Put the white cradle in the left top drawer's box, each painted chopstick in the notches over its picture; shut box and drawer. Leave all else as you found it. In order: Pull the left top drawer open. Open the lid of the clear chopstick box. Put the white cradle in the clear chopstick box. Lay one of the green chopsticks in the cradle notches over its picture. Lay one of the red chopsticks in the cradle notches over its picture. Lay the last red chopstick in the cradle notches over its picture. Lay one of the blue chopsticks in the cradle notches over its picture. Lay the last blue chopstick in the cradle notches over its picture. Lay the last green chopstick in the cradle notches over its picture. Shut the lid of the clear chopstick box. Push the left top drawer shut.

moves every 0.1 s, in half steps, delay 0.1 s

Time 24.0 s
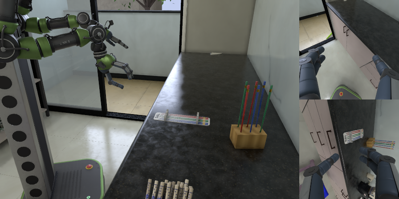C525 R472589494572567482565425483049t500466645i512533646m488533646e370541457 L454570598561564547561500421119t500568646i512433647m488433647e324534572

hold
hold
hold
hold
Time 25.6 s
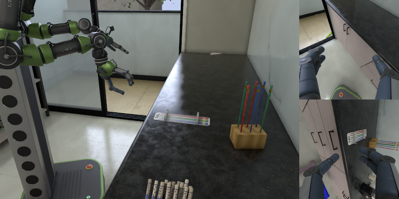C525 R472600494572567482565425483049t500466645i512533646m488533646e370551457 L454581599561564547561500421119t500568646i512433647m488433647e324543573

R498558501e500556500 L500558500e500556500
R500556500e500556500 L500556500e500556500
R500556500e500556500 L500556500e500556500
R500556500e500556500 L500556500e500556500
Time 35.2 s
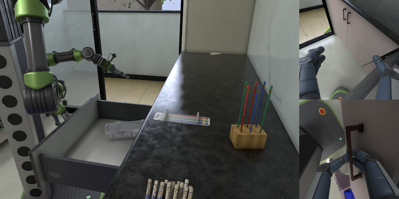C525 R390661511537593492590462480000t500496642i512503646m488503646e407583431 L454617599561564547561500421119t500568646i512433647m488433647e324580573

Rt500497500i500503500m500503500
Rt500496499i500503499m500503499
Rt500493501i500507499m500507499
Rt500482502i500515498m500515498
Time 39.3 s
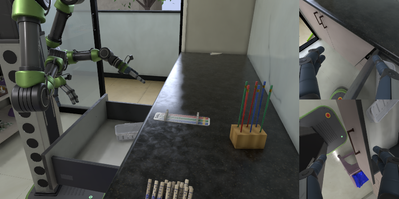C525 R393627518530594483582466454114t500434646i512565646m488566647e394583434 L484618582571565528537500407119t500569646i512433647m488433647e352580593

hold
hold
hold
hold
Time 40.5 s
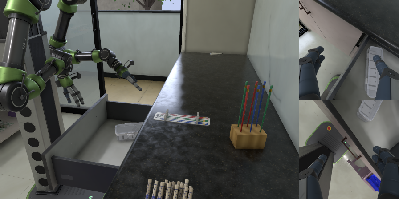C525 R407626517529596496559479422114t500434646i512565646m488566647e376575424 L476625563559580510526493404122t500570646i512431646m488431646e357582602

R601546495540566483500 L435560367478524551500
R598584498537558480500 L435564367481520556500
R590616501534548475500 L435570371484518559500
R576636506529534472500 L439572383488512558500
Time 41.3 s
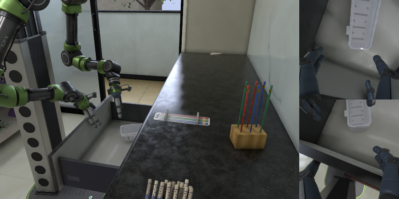C525 R428648520547587515524504403122t500430644i512565646m488572644e357573431 L459645529513599491517489402122t500570646i512431646m488431646e380590602

Rt500515505m500486505
R505526494500506493500t500511503m500495501
Rm500496501
R502512493t500509503m500495502
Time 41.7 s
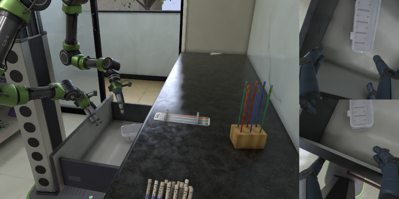C525 R429648521549586515524504403115t500434645i512565646m488568645e356572431 L461642533520598492516489402122t500570646i512431646m488431646e376589604

R504510495
R504508495m500495502
R504504495m500494502 L500500500
R504504495t500509502
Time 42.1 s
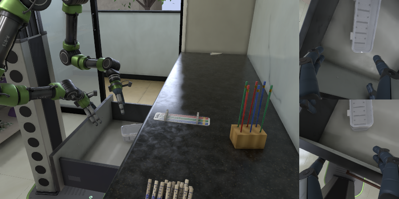C525 R429648521548586515524504403115t500434646i512565646m488567646e356572431 L461642533520598492516489402122t500570646i512431646m488431646e376589604

R504502495m500494503
R503502498
R503500498m500494502
R499500498502506499500t500508502m500494502
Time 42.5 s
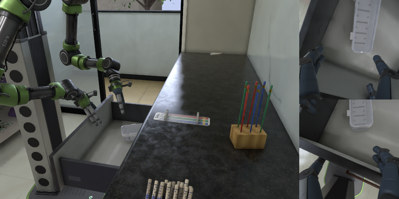C525 R429648520548586515524503403115t500434646i512565646m488567647e356572430 L461642533520598492516489402122t500570646i512431646m488431646e376589604

R483500500501502504500t500505501i500497501m500496501
R468502504499500508500t500507502i500494502m500494502
R452504505498496511500i500494502m500493502
R443504507495494511500t500505501i500496501m500494501
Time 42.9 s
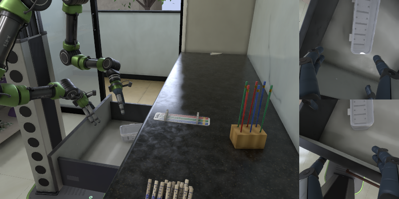C525 R424648521544588516527504404107t500438647i512560648m488564647e360572427 L461642533520598492516489402122t500570646i512431646m488431646e376589604

R439504508495492514500t500502500i500499500m500496501
R438506511495492514500
R438506511495490514500t500494498i500506499m500503499
R438504511495490514500m500504499
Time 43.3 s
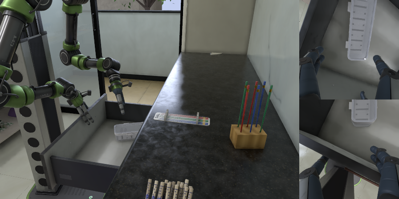C525 R415648523538591515531503405106t500439647i512561648m488563647e373571420 L461642533520598492516489402122t500570646i512431646m488431646e376589604

R437504509495488514500i500504499m500504499
R440496509495490514500
R449472508497492512500
R463444507
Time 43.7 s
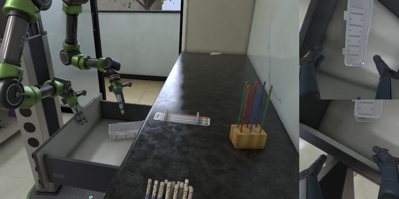C525 R405647524529595515537503407114t500434646i512565647m488567646e385572418 L461642533520598492516489402122t500570646i512431646m488431646e376589604

R476420505498498504500m500499500
R488412504
R492416503m500499500
R496432501m500499500
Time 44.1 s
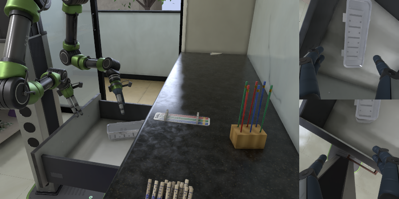C525 R402635525528595514538503407113t500434645i512565647m488566646e389570415 L461642533520598492516489402122t500570646i512431646m488431646e376589604

R497458500
R498480501
hold
hold
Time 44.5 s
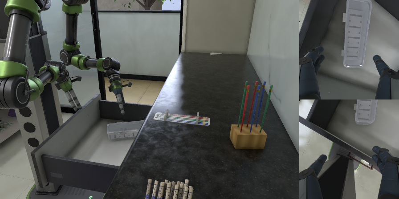C525 R402629525528595514538503407113t500434645i512565647m488565646e390569415 L461642533520598492516489402122t500570646i512431646m488431646e376589604

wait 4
R498500501
hold
hold
R501502502506488491500 L497506490499500506500
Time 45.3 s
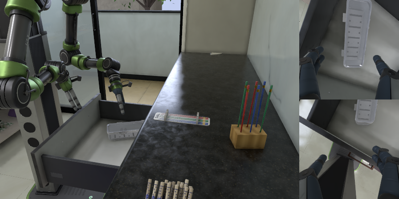C525 R402629525528595514538503407113t500434645i512565647m488565646e390570415 L461642533520598492516489402122t500570646i512431646m488431646e376589604

R504506499511478482500 L495514479498500511500
R509510496518464467500 L493524463497500520500
R514508492522456456500 L491530454497500522500
R522502489527452448500 L490528453496500525500
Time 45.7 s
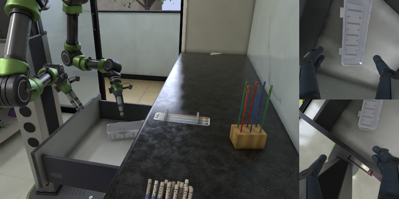C525 R404630525538588527553503415113t500434645i512565647m488565646e395565410 L460645528511599491517489402122t500570646i512431646m488431646e381590601

R531496485528458447500 L490524460497500520500
R553496484525488459500 L492516476498500514500
R570500484519524479500
R578512488516554501500
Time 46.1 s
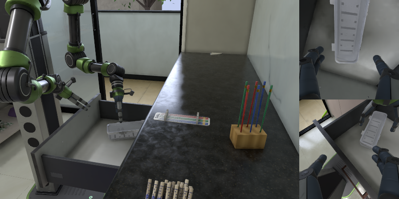C525 R411630522554572543563500422113t500434645i512565647m488565646e394559404 L458648523502599490519490402122t500570646i512431646m488431646e386591598

R578526488513568518500e334524545
R579556486509570526500e325540579
R581586482505566526500e333554610
R578612485494548519500
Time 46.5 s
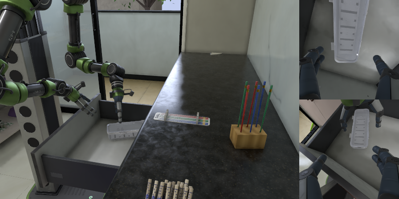C525 R426640519558578524525511404113t500434645i512565647m488565646e367564414 L458648523502599490519489402122t500570646i512431646m488431646e386591598

R569624489485530513500
R555612494482512509500
R540588498482502506500
R524554499
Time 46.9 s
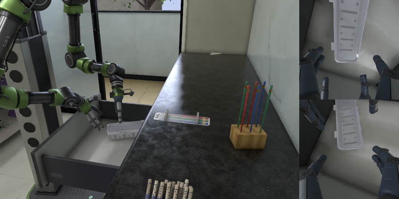C525 R435657518556582511516502401113t500434645i512565647m488565646e356574434 L458648523502599490519489402122t500570646i512431646m488431646e386591598

hold
hold
R500502500498500501500
hold
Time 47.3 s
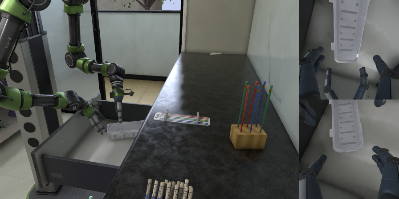C525 R436659518556583510517501401113t500434645i512565647m488565646e356576437 L458648523502599490519489402122t500570646i512431646m488431646e386591598

hold
hold
R510512503 L500516500
R519528506 L500534500
R530544508500498500500 L501554502
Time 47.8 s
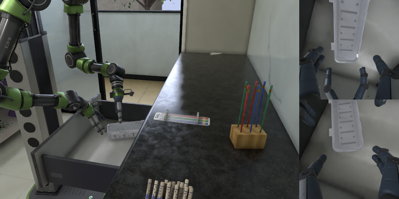C525 R436660518555583510517501401113t500434645i512565647m488565646e356577439 L458650523502599490519489402122t500570646i512431646m488431646e386591598

R536552508 L501564502
R536552508 L501566502
R535550507 L500562500
R531544505 L500554500
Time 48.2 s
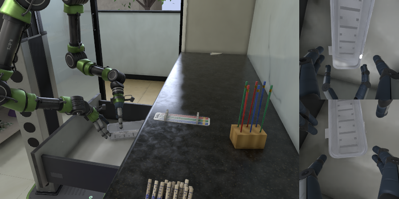C525 R442669519555583510517501402113t500434645i512565647m488565646e357581448 L459660523502599490518489402122t500570646i512431646m488431646e387592597

R526540505 L498546501
R517528503 L498532501
hold
hold
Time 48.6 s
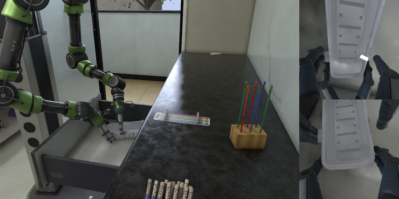C525 R446675520555583511518501402113t500434645i512565647m488565646e359584453 L458667523502599490518489402122t500570646i512431646m488431646e388592597

hold
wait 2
Rt500504500i500496500m500495500 Lt500496500i500505500m500505500
Rt500505500
Rt500505500i500496500m500494500 Lt500496500i500505500m500505500
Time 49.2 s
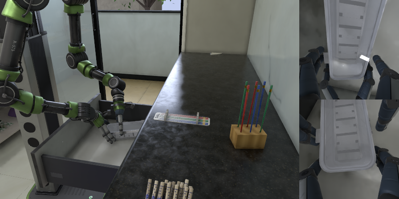C525 R446675519555583510518501402107t500438646i512562647m488562646e359584453 L458667523502599490519489402115t500567646i512435647m488435647e388592597

Rt500505500i500496500m500494500 Lt500496500i500505500m500505500
Rt500505500i500496500m500494500 Lt500496500i500505500m500505500
Rt500505500i500496500m500494500 Lt500496500i500505500m500505500
Rt500505500i500496500m500494501 Lt500496500i500505500m500505500
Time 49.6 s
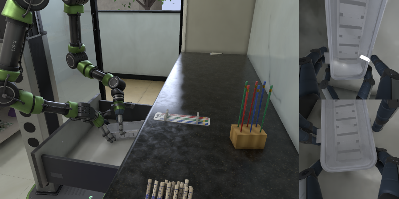C525 R446675519555583510518501402096t500443646i512557647m488556646e359584453 L458667523502599490519489402105t500562646i512440647m488440647e388592597

Rt500505500i500496500m500493501 Lt500496500i500505500m500505500
Rt500505500i500495500 Lt500501500i500501500m500501500
Rt500505500i500495500 Lt500490501i500507501m500507501
Rt500505500i500495500m500495500 Lt500479501i500515501m500515501
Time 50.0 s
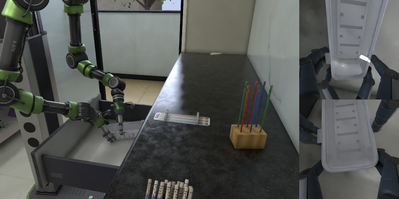C525 R446675519555583510518500402086t500449645i512553647m488553647e359584453 L458667523502599489519489402099t500560646i512443646m488443647e388592597

R500500503500500500500t500501500i500501500 Lt500471500i500521501m500521501
Ri500501500m500495500 Li500521501
Rm500495500 Lt500471499i500523500m500523500
Rt500505500i500496500m500496500
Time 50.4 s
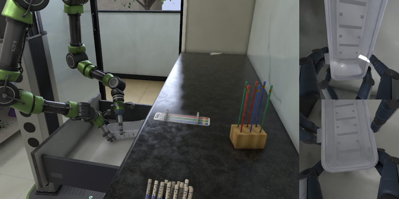C525 R446675520555583510518500402082t500451645i512552646m488550646e359584453 L458667523502599489519489402096t500558645i512445646m488445646e388592597

Rt500516499i500488500m500489500
Rt500526498i500480500m500481500
Rt500528496i500479499m500478499
Rt500528496i500477499m500476499
Rt500528496m500476498
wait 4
L498496501
hold
hold
hold
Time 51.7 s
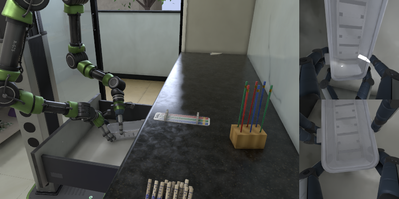C525 R446675520555583510518500402081t500452645i512552646m488550646e359584453 L458667523502599489519489402096t500558645i512446646m488445646e388592597

L499494498508500501500
L499490498517500503500
L499486496526500505500
L501484494532500506500
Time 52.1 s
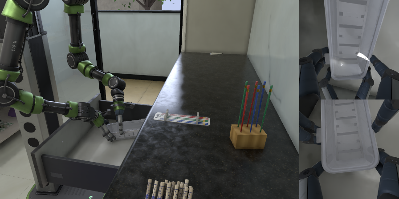C525 R446675520555583511517502402081t500453645i512552647m488550646e359584453 L458666523501600495519495402096t500559645i512446646m488445646e390592596

L501482494534500505500
L502484493531500505500
L500488497520500503500
hold
